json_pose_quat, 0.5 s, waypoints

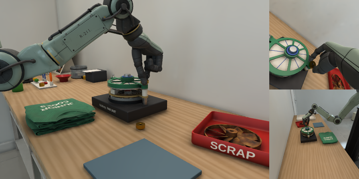R 630 -272 138, 0 0 -100, 98 -18 0, 3, tips 4 40 149, 35 70 150, 8 54 82, -13 50 74. Base. Camera 81 -676 269, 75 62 -24, 63 -77 -2
{"arm": {"position": [0.630, -0.272, 0.138], "rotation": [0.001, 0.769, 0.639, 0.001], "gripper": 0.003, "thumb": [0.004, 0.040, 0.149], "index": [0.035, 0.070, 0.150], "middle": [0.008, 0.054, 0.082], "ring": [-0.013, 0.050, 0.074]}, "base": [0.000, 0.000, 0.000]}

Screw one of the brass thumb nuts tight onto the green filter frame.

{"arm": {"gripper": 0.000, "thumb": [0.021, 0.042, 0.147], "index": [0.023, 0.068, 0.148]}}
